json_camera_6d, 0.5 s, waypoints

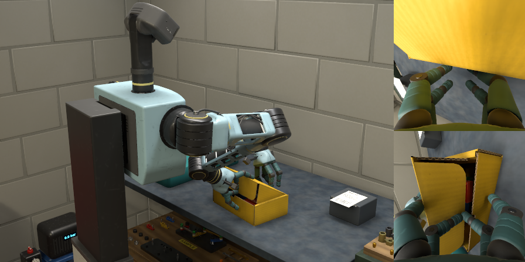R 153 209 1725, 67 42 61, -48 88 -8, 103, tips 18 -60 130, 19 59 131, -19 11 130, -19 -1 123. L 278 203 1847, 26 96 -5, -48 18 86, 24, tips 18 20 131, 19 -20 131, -19 -20 131, -19 20 131. Base. Camera 1669, -1 -95 -30
{"right": {"position": [0.153, 0.209, 1.725], "rotation": [0.571, 0.236, -0.786, -0.475, 0.876, -0.082], "gripper": 0.103, "thumb": [0.018, -0.060, 0.130], "index": [0.019, 0.059, 0.131], "middle": [-0.019, 0.011, 0.130], "ring": [-0.019, -0.001, 0.123]}, "left": {"position": [0.278, 0.203, 1.847], "rotation": [-0.835, 0.203, -0.511, -0.483, 0.176, 0.858], "gripper": 0.024, "thumb": [0.018, 0.020, 0.131], "index": [0.019, -0.020, 0.131], "middle": [-0.019, -0.020, 0.131], "ring": [-0.019, 0.020, 0.131]}, "base": [0.000, 0.000, 0.000]}

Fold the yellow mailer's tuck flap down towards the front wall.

{"right": {"position": [0.151, 0.214, 1.722], "rotation": [0.570, 0.244, -0.785, -0.528, 0.840, -0.123], "gripper": 0.088, "thumb": [0.018, -0.054, 0.131], "index": [0.019, 0.059, 0.132], "middle": [-0.019, -0.004, 0.122], "ring": [-0.019, -0.003, 0.124]}, "left": {"position": [0.278, 0.203, 1.847], "rotation": [-0.835, 0.203, -0.511, -0.482, 0.176, 0.858], "gripper": 0.023, "thumb": [0.018, 0.020, 0.131], "index": [0.019, -0.020, 0.132], "middle": [-0.019, -0.020, 0.131], "ring": [-0.019, 0.020, 0.132]}, "base": [0.000, 0.000, 0.000]}
